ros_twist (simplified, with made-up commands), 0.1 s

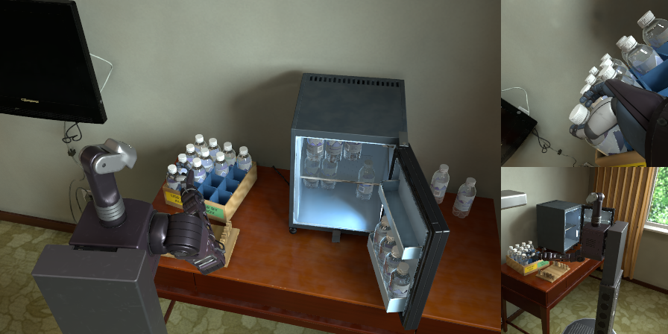R 629 20 166, 49 87 3, 87 -49 -2, 42, tips 13 12 104, 20 66 105, 6 67 105, -9 34 52, -19 34 48. Base. Camera -762 -452 1425, 75 10 -66, 10 -99 -3

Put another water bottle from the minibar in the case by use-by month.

twist: {linear: {x: -0.020, y: -0.037, z: 0.051}, angular: {x: 0.00, y: 0.00, z: 0.00}}
gripper: {position: 0.042}
thumb: {thumb_x: 0.000, thumb_y: 0.000, thumb_z: 0.000}
index: {index_x: 0.000, index_y: 0.000, index_z: 0.000}
middle: {middle_x: 0.000, middle_y: 0.000, middle_z: 0.000}
ring: {ring_x: 0.000, ring_y: 0.000, ring_z: 0.000}
little: {little_x: 0.000, little_y: 0.000, little_z: 0.000}
cmd_vel: {linear: {x: 0.000, y: 0.000}, angular: {z: 0.00}}
